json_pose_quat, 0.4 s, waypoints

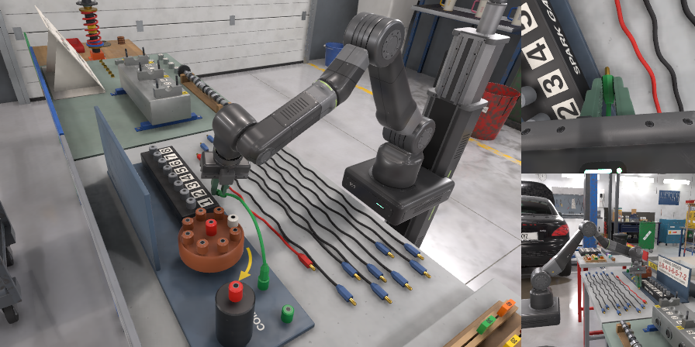R 697 -70 38, 2 -31 -95, -94 31 -12, 14. Base. Camera 1021 575 590, -47 -68 -57, -84 53 6
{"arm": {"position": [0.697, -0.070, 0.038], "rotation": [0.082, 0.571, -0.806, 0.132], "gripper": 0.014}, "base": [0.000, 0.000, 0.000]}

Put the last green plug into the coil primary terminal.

{"arm": {"position": [0.676, 0.012, 0.088], "rotation": [0.005, 0.460, -0.886, 0.058], "gripper": 0.000}}
